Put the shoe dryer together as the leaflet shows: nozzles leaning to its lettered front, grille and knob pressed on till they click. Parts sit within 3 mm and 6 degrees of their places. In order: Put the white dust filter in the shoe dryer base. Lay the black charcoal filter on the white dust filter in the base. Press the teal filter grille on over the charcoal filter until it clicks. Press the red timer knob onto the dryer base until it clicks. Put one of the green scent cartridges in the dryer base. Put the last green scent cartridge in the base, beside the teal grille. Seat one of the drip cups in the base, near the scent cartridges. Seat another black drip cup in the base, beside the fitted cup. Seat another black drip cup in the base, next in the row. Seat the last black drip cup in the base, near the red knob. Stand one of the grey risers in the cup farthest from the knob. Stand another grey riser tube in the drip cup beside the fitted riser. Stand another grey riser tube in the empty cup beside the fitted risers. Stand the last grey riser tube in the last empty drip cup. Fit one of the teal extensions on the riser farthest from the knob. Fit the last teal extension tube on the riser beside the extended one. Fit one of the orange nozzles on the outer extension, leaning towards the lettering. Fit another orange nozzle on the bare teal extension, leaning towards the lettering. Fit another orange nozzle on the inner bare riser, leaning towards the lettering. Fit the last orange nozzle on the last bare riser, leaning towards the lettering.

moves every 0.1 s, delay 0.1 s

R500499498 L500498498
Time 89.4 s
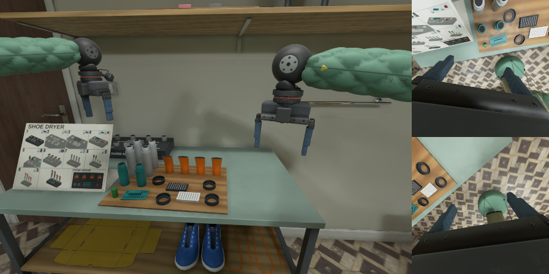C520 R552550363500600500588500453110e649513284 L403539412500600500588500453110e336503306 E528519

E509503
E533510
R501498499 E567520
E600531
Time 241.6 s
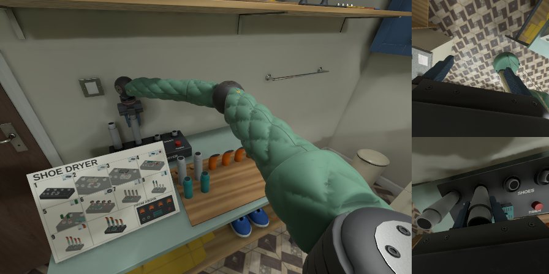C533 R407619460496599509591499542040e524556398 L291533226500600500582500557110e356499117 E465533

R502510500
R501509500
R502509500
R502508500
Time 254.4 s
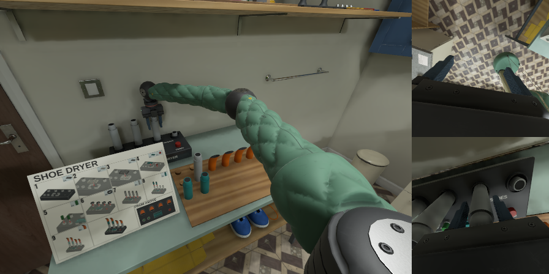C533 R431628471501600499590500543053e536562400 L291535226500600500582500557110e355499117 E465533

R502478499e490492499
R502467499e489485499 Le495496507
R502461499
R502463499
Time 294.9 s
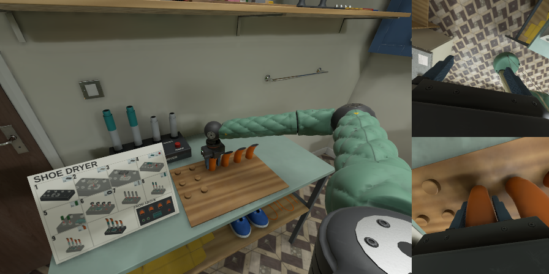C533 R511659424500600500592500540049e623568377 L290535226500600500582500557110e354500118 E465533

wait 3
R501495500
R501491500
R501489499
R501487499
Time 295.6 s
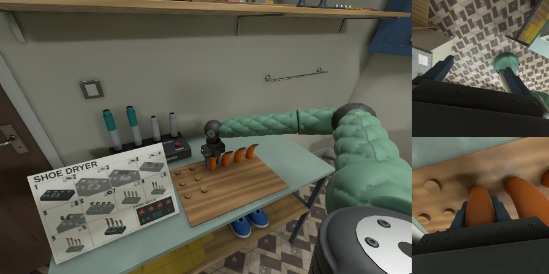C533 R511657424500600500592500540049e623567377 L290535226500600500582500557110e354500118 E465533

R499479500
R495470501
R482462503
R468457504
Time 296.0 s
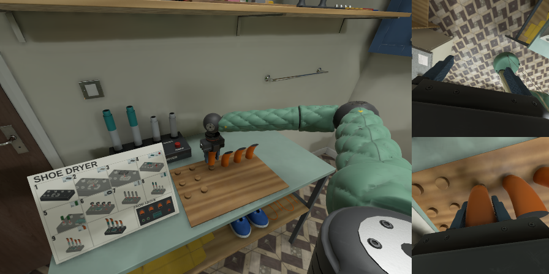C533 R507645425500600500592500540049e622565378 L290535226500600500582500557110e353500118 E465533

R457455506e464490522
R454457507e457488524
R450457507
R450460506
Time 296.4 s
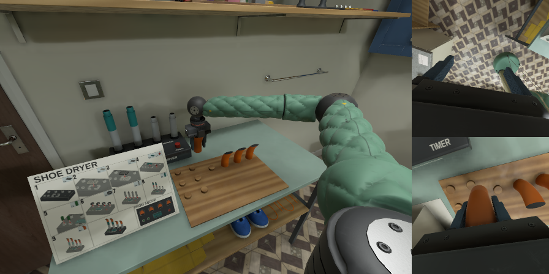C533 R488627428500600500592500540049e607561387 L290536226500600500582500557110e354500118 E465533

R448460507
R449463507500499500500
R447462508
R448464508
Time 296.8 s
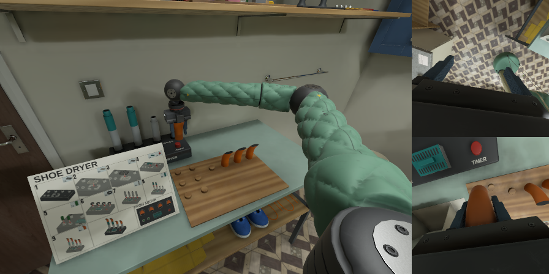C533 R467612431500600500591500541049e591557393 L290535226500600500582500557110e354500118 E465533

R447464508e443484512
R447463508
R446462508501499501500
R448464508
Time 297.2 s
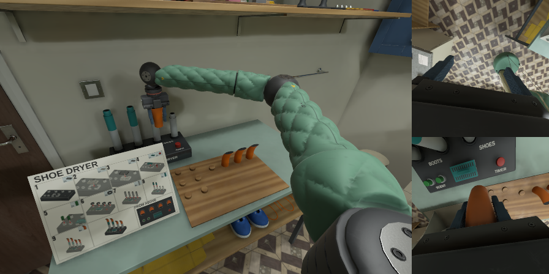C533 R444597435501600500591500541049e569550399 L291535226500600500582500557110e355500117 E465533

R448464508500499500500
R447465508
R445467508
R445468508
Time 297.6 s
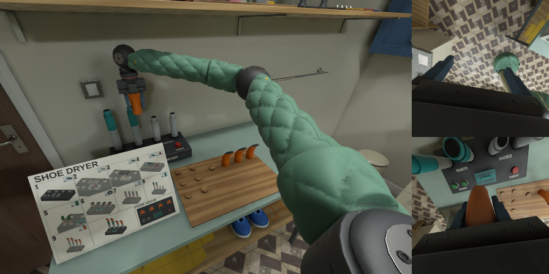C533 R421582439501600499591500542049e544544400 L291535226500600500582500557110e355500117 E465533

R446472508
R447475508501499501490
R450484508501499501490
R457495507501500501490
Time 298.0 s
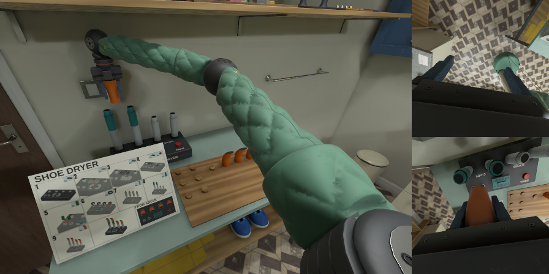C533 R394571444500600499590500543048e509536393 L291535226500600500582500557110e356500117 E465533

R471509505
R483518503
R495519502501500500500
R501514501
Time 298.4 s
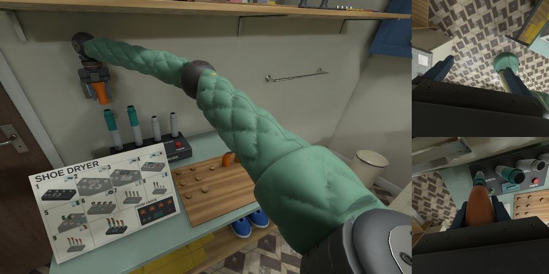C533 R385577445501600500591500542048e499538389 L292535226500600500582500557110e356499117 E465533

R502506500
hold
hold
hold
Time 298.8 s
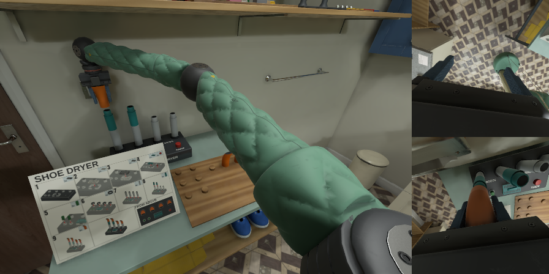C533 R385579445500600500591499542048e498539389 L292535226500600500582500557110e356500117 E465533

hold
hold
R504499500
hold
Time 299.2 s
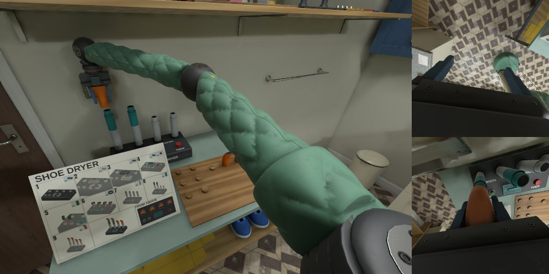C533 R385579446501600500591499542048e499539390 L292535226500600500582500557110e356499117 E465533

R503498500
hold
hold
hold
R502504500
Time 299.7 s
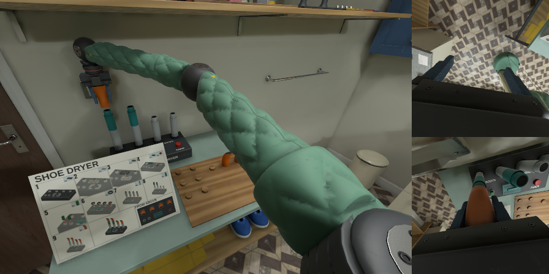C533 R385579446501600500591499542048e499539390 L292535226500600500582500557110e356499117 E465533

R502509500500499501500
R502511499
R502510499
R502508499
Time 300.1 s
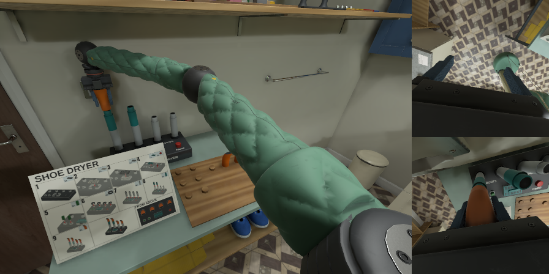C533 R385583446500600500590500543048e500541390 L292535226500600500582500557110e356499117 E465533

R502508499
R502508499
R502508500
R502508500
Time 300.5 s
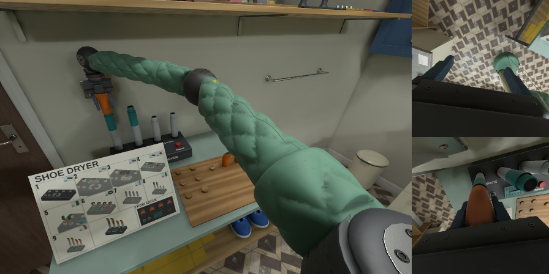C533 R385587446500600500590500543048e500544391 L292535226500600500582500557110e356499117 E465533

R502507500
R502504499
hold
hold
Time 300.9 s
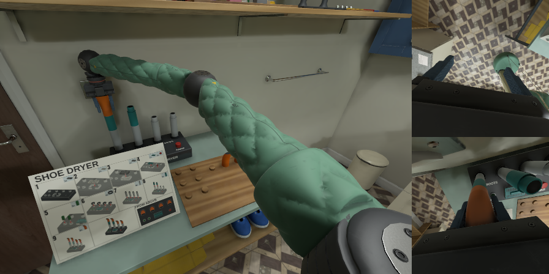C533 R385590446500600500590500543048e500545391 L292535226500600500582500557110e356499117 E465533

hold
R502499500500500500513
hold
hold
R502499499
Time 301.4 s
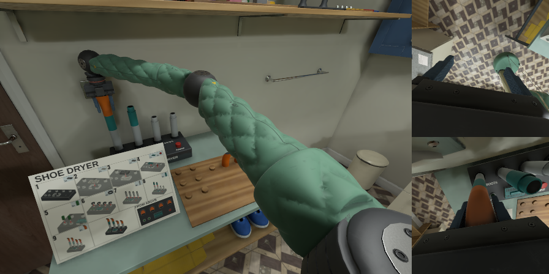C533 R385590446500600500590500543060e500545391 L292535226500600500582500557110e356499117 E465533

R502497499
R502488499
R502477499
R502464499
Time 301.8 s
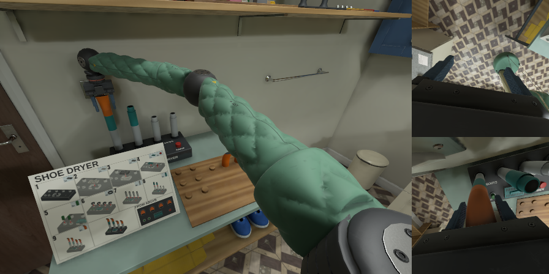C533 R385586446500600500590500543061e500543390 L292535226500600500582500557110e356499117 E465533

R502455499
R503456499
R507464499
R522474498
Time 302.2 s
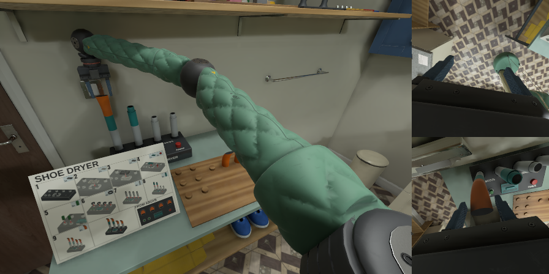C533 R386569446500600500590500543061e499535389 L292535226500600500582500557110e356500117 E465533

R539483497
R556494497499501500500e550499516
R566501495e560504517
R569506495
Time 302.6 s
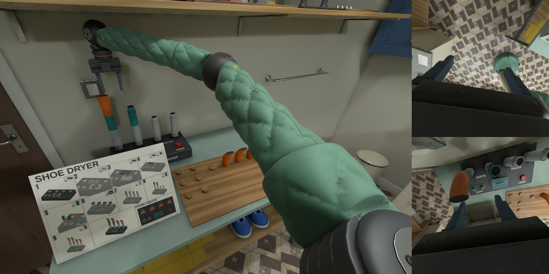C533 R406565444500600501590500543061e523533396 L292535226500600500582500557110e356499117 E465533

R568510494
R567513493499501500500
R567515493
R566515494
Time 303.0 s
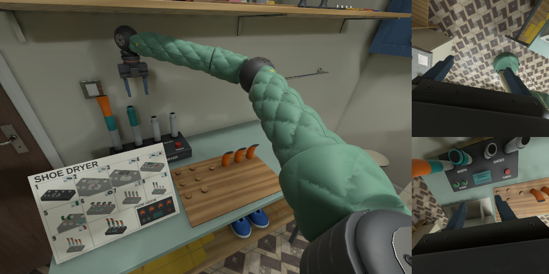C533 R434571441499600501591500542061e553538399 L291535226500600500582500557110e355500117 E465533

R568515495
R568516495499501500500e558511494
R567516494
R567516494500501499500
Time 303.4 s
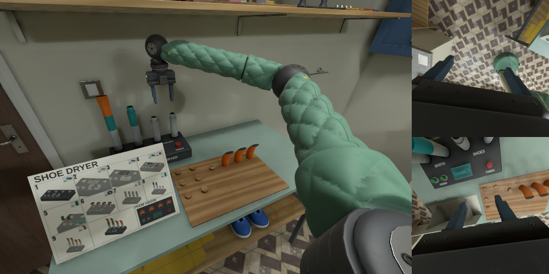C533 R462577438499600500591501541061e580543396 L291535226500600500582500557110e354500117 E465533

R567518494
R566520494499501500500
R564521495
R564525495e550512478
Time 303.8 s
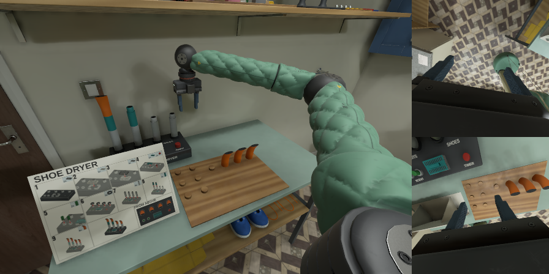C533 R486585436500600500592500540061e600547390 L290535226500600500582500557110e354500117 E465533

R561529495e545509477
R558533495
R554538496500501500500
R548543496
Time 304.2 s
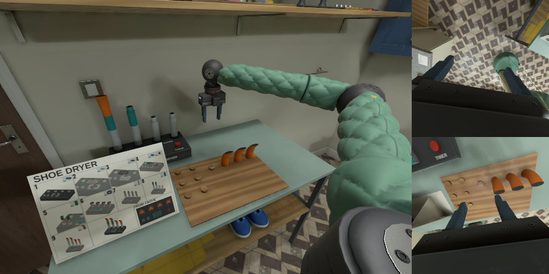C533 R514600434499600500592500539061e627554375 L290535226500600500582500557110e353500118 E465533

R541549496
R531550497
R520546498
R511539498
